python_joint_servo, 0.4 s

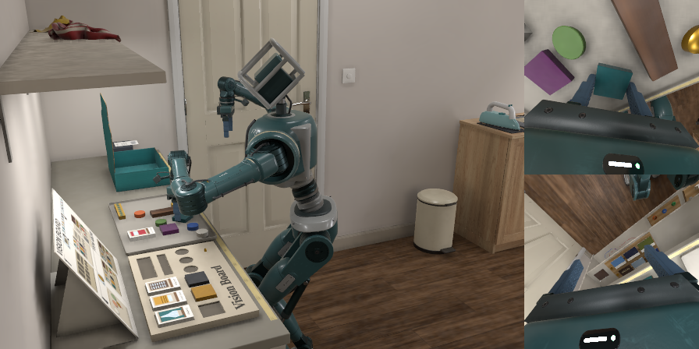R joints 125 88 -91 128 113 -115 45, 280 -360 204, 0 0 -100, 0 100 0, 110. L joints 73 44 -77 119 -99 98 55, 383 150 24, 0 0 -100, -31 -95 0, 55. Torso joints 326. Base. Camera -56 1843 767, 8 -94 -33, -100 -8 -2
right.servo_j([2.176, 1.528, -1.595, 2.229, 1.972, -2.003, 0.789])
right.gripper.move(0.110)
left.servo_j([1.281, 0.762, -1.335, 2.077, -1.734, 1.703, 0.968])
left.gripper.move(0.055)
torso.move(0.326)
base.move(0.000, 0.000, 0.000)

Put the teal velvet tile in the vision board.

left.servo_j([1.319, 0.772, -1.302, 2.088, -1.679, 1.741, 0.972])
left.gripper.move(0.045)
